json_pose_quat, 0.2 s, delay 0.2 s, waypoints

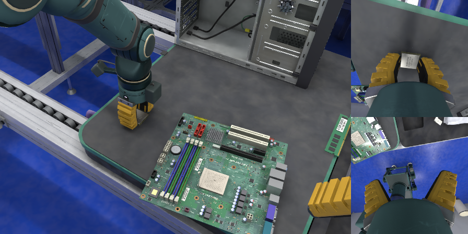R 495 -208 229, 0 0 -100, 0 -100 0, 87. L 656 247 13, 0 0 -100, 100 4 0, 36. Camera 240 -104 577, 59 35 -73, 54 -84 3
{"right": {"position": [0.495, -0.208, 0.229], "rotation": [0.000, -1.000, 0.000, 0.000], "gripper": 0.087}, "left": {"position": [0.656, 0.247, 0.013], "rotation": [0.001, -0.692, -0.722, 0.001], "gripper": 0.036}}

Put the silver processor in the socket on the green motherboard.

{"right": {"position": [0.496, -0.208, 0.229]}, "left": {"position": [0.655, 0.251, 0.012], "rotation": [0.001, -0.732, -0.682, 0.001], "gripper": 0.033}}
